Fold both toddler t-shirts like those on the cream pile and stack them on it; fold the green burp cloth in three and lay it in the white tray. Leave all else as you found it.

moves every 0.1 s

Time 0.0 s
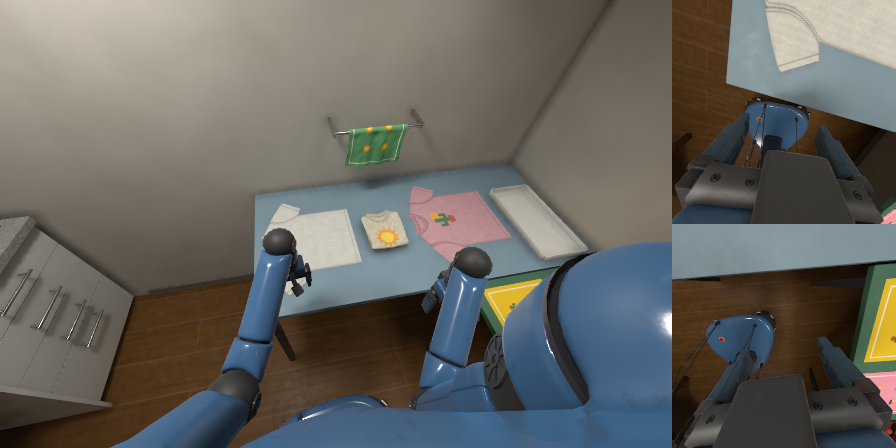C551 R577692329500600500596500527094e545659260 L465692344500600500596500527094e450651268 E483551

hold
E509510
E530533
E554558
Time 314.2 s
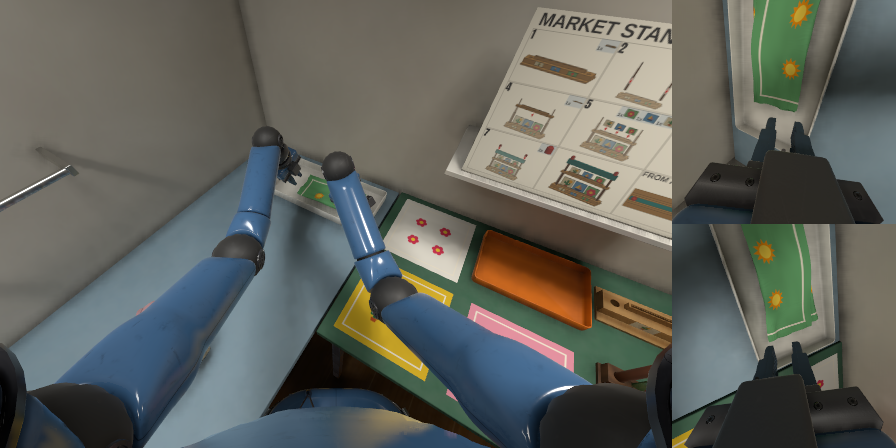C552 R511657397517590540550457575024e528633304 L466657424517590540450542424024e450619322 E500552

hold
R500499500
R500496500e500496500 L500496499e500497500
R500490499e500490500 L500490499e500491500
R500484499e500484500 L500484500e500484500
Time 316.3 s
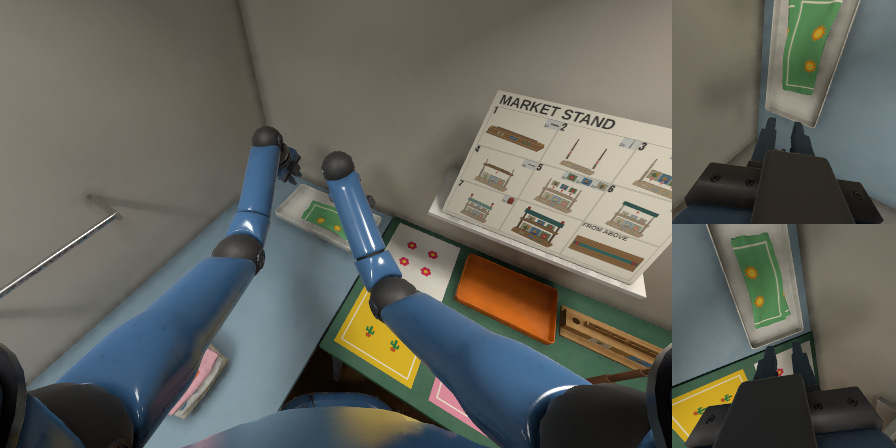C552 R511657397517590540550457575024e528633304 L466657424517590540450543424024e449619323 E500552

hold
hold
hold
hold
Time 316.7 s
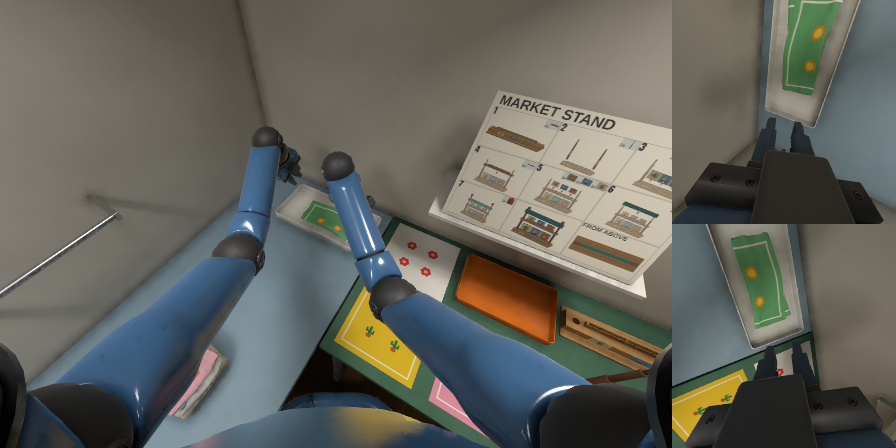C552 R511657397517590540550457575024e528633304 L466657424517590540450542424024e449619322 E500552

R503499495500499500540 L499499495500498500540
R506499490501497500540 L497499490501497499540
R509499483501496499540 L495499484502496499540
R512499477502494498540 L492498477502494499540
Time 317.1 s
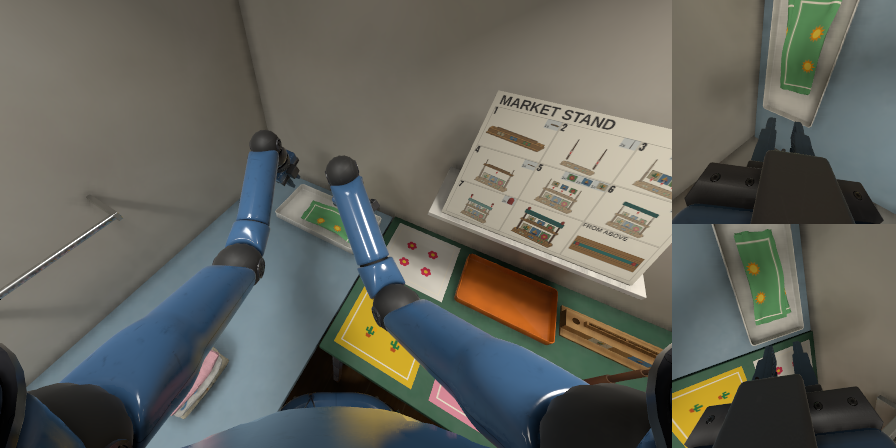C552 R513656392516590541547457577033e530637300 L464657420516590542454544423024e449624318 E500552

R516499471503492498540 L490498470502493498540
R519498466503491497540 L489498466503491497540
R520498464503491497532 L488499465503490497540
R519499465503491497500 L488499465503491498530
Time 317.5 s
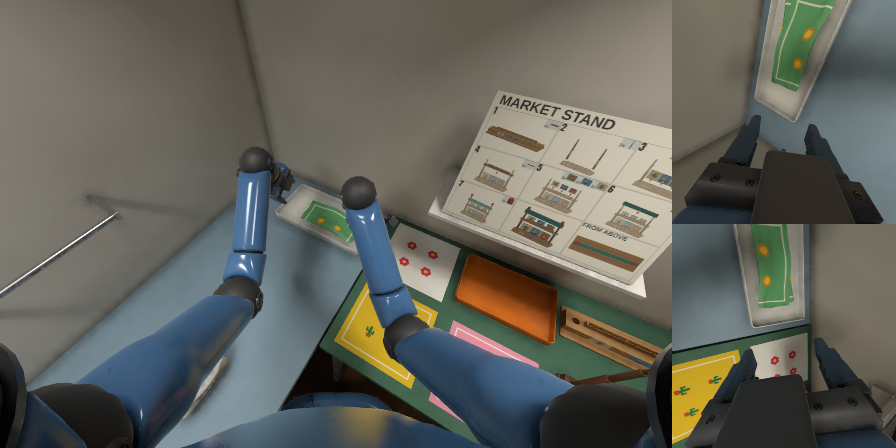C552 R521656378514587547535451580091e536647287 L459656406514587547466549420064e447638305 E500552

R519499465503491497500 L488499465503491498500
R520499465502491497500 L487499465502491497500
R520499465502491497500 L487499465502491497500
R518499466503491497500 L488499466503491498500
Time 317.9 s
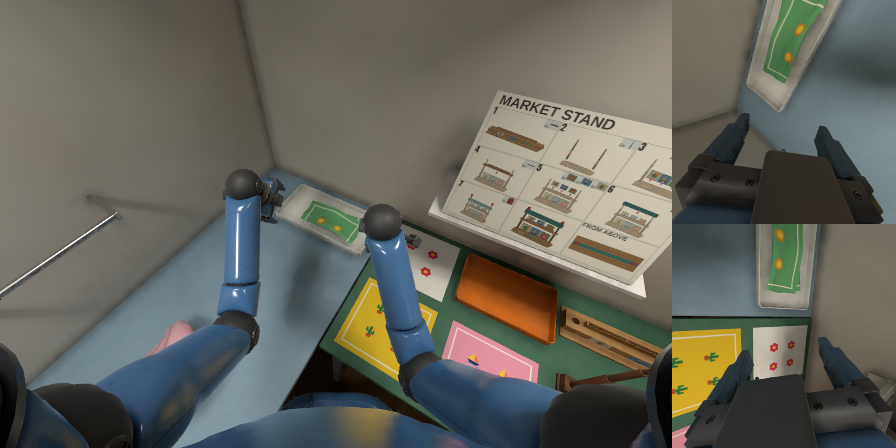C552 R529655362510584553521446582094e543655271 L453656390510584553480554418094e445648291 E500552

R516499470503492498500 L489499470503492498500
R514499475502493498500 L491499475502493498500
R510500482501495499500 L494500482501495499500
R506500490501497499500 L496500489500497499500
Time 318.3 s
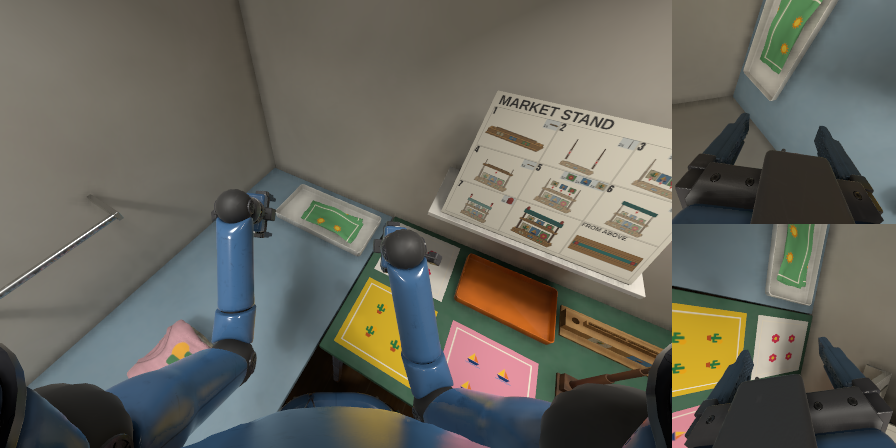C552 R535655351506582557510443581094e548658259 L449655379507582557490557419094e444653281 E500552

R503501496 L497500496
L499500500500499500500
R500500500
hold
